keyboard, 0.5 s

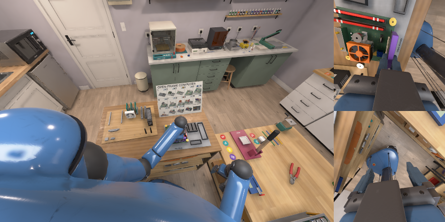R 317 748 96, 0 100 0, 82 0 -58, 94. L 76 775 344, -2 100 -1, 11 0 -99, 15. Base. Head 20 52. Camera 1733, 0 79 61, 100 0 0

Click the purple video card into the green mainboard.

L> f4 w2 j1 x15
